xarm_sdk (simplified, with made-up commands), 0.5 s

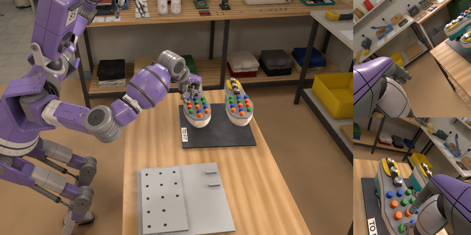R 632 -166 209, 0 0 -100, 74 67 0, 10, tips 14 30 124, 15 64 125, 6 45 64, -10 43 57. L 422 330 358, 0 0 -100, -100 0 0, 96, tips 15 12 123, 21 -106 124, 4 -106 125, -13 -107 122. Base. Camera 494 -1205 911, 7 79 -60, 100 -10 -1
right.set_servo_cartesian([632.0, -165.7, 209.0, 180.0, -0.1, 132.1])
right.set_gripper_position(86)
right.move_thumb(14.4, 30.0, 123.5)
right.move_index(15.5, 64.3, 125.4)
right.move_middle(6.3, 45.2, 63.6)
right.move_ring(-9.9, 42.7, 56.9)
left.set_servo_cartesian([421.7, 330.4, 358.1, 180.0, 0.0, -90.0])
left.set_gripper_position(850)
left.move_thumb(15.1, 12.0, 123.1)
left.move_index(21.1, -105.7, 124.2)
left.move_middle(4.0, -106.2, 125.3)
left.move_ring(-12.5, -106.9, 121.5)
base.move(0.0, 0.0, 0.0)

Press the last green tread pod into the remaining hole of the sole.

right.set_servo_cartesian([546.9, -102.7, 238.8, 180.1, -0.1, 132.1])
right.set_gripper_position(494)
right.move_thumb(14.8, -3.1, 124.6)
right.move_index(14.9, 97.3, 125.6)
right.move_middle(6.3, 43.7, 73.7)
right.move_ring(-9.8, 40.5, 65.2)
left.set_servo_cartesian([421.5, 330.4, 358.0, 180.0, 0.0, -90.0])
